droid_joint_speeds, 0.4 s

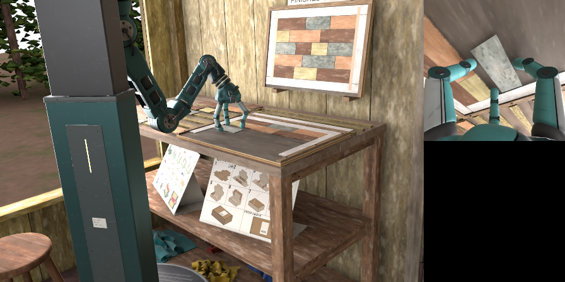R joints 36 17 119 -34 -106 -142, 358 -273 29, 2 -1 -100, 4 100 -1, 76, tips 0 -46 152, 41 23 152, -40 23 152. Torso joints 578. Base. Camera -1157 -704 452, 91 31 -29, 30 -95 -8

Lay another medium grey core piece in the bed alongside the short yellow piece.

[-0.02, 0.04, -0.07, 0.02, 0.13, 0.10, 0.48, 0.000, 0.000, 0.000, -0.003, 0.000, 0.000, 0.000, 0.000, 0.000, 0.000, 0.000, 0.000, 0.000]
